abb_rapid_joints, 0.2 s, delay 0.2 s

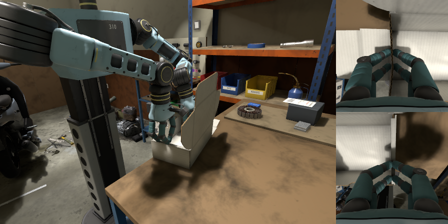R joints 90 24 -111 104 -96 69 -15, 404 -45 939, 0 0 -100, 11 -99 0, 0, tips 18 -6 130, 19 7 129, -19 7 129, -19 -6 130. L joints 30 50 -62 122 -148 84 -19, 405 179 890, 30 4 -95, 12 -99 0, 1, tips 18 8 132, 19 -9 130, -19 -8 130, -19 9 130. Torso joints 795. Base. Camera 742 -449 1257, -56 73 -39, 80 59 -6
T_ROB_R: MoveAbsJ [89.5,23.6,-111.4,103.8,-95.7,69.0,-14.9], vmax, fine, tool0;
T_ROB_R: g_MoveTo 0.0;
T_ROB_R: Set_thumb [18.1,-5.5,129.7];
T_ROB_R: Set_index [18.6,7.3,129.4];
T_ROB_R: Set_middle [-18.6,7.4,129.0];
T_ROB_R: Set_ring [-18.6,-6.4,130.1];
T_ROB_L: MoveAbsJ [30.1,50.5,-62.4,122.5,-147.6,83.6,-19.2], vmax, fine, tool0;
T_ROB_L: g_MoveTo 0.7;
T_ROB_L: Set_thumb [17.8,8.1,131.5];
T_ROB_L: Set_index [18.6,-8.8,130.1];
T_ROB_L: Set_middle [-18.6,-8.4,130.0];
T_ROB_L: Set_ring [-18.6,8.9,129.7];
Set_torso [795.1];
Set_base [0.0,0.0,0.0];

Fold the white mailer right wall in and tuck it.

T_ROB_R: MoveAbsJ [91.7,23.9,-110.8,105.2,-94.1,69.8,-14.3], vmax, fine, tool0;
T_ROB_R: g_MoveTo 61.6;
T_ROB_R: Set_thumb [18.2,-43.0,131.0];
T_ROB_R: Set_index [18.6,44.7,131.3];
T_ROB_R: Set_middle [-18.6,44.8,131.2];
T_ROB_R: Set_ring [-18.6,-43.3,131.3];
T_ROB_L: MoveAbsJ [30.6,60.1,-55.4,133.6,-136.5,84.4,-19.0], vmax, fine, tool0;
T_ROB_L: g_MoveTo 54.7;
T_ROB_L: Set_thumb [18.6,37.0,131.2];
T_ROB_L: Set_index [18.6,-37.2,131.0];
T_ROB_L: Set_middle [-18.6,-36.9,130.9];
T_ROB_L: Set_ring [-18.6,37.3,130.6];
Set_torso [796.7];
Set_base [0.1,0.1,0.0];
